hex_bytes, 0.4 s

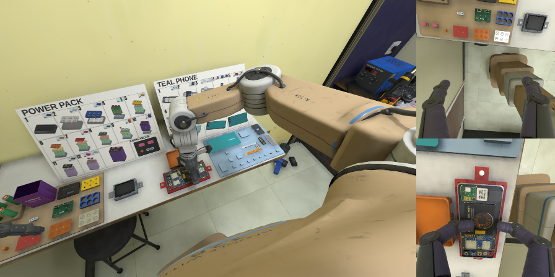R -65 589 310, 0 100 0, 40 0 -92, 36, tips 0 -27 130, 0 26 131. L -422 384 34, 0 100 0, 86 0 51, 126, tips 0 75 146, 0 -74 147. Base. Head -30 50. Camera 619, 0 77 64, 100 0 0

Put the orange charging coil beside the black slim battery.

7F87EE7FB7F98053B0B73800800800800800800800800800800800800000800800800800800800800800800800800
